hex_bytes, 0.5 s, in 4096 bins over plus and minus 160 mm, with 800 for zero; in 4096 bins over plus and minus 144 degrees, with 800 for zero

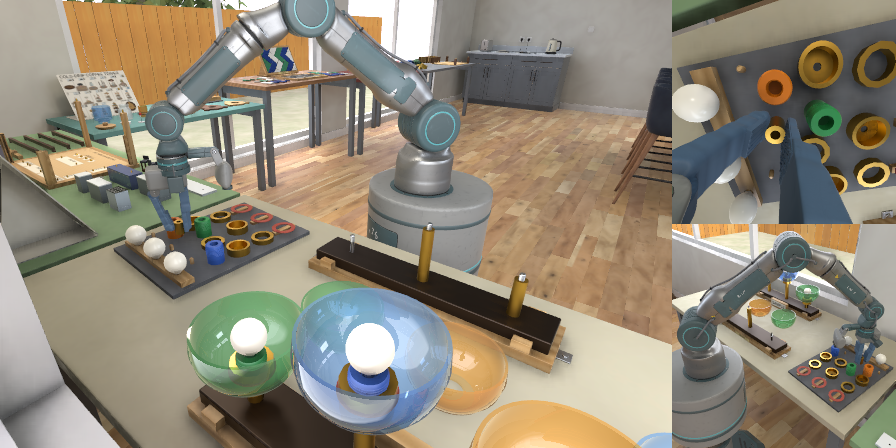R -361 427 856, 0 100 0, 94 0 35, 19. Base. Camera 484, 0 44 90, 100 -1 0

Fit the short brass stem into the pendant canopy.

56BBB9597800800800E26800800800
